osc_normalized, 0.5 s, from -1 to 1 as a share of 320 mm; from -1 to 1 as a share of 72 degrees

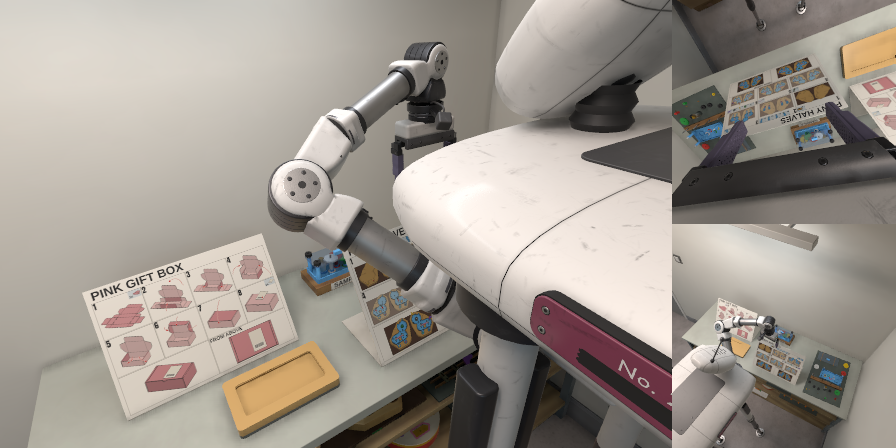R 551 -72 436, 0 0 -100, 0 100 0, 110. Base. Camera -66 378 730, 83 -32 -46, -41 -91 -9

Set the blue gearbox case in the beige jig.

[0.000, 0.000, 0.000, 0.000, 0.000, 0.000, -1.00, 0.140, -0.245, 0.013]
